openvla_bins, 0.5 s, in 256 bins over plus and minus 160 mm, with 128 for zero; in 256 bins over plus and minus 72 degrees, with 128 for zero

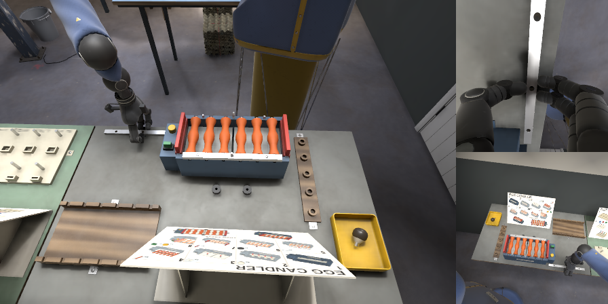R -325 -72 957, 2 55 83, 3 -83 55, 16, tips 0 -20 159, 15 18 160, -15 18 160. Base. Camera 1570, -2 -56 -83

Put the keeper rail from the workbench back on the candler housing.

128 127 126 128 128 128 0 128 137 123 128 123 125 128 119 124 128 128 128
